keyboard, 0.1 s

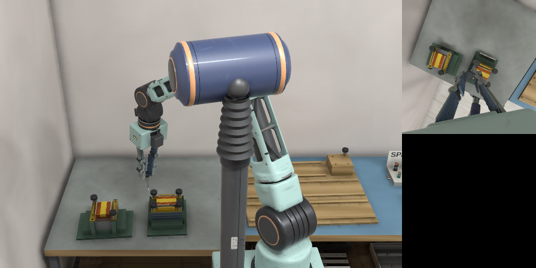R -173 980 1402, -11 99 13, 75 0 66, 21. Base. Camera 1170, 0 52 85, 100 1 0

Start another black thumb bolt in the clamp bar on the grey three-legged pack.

> a26 s12 q3 x9
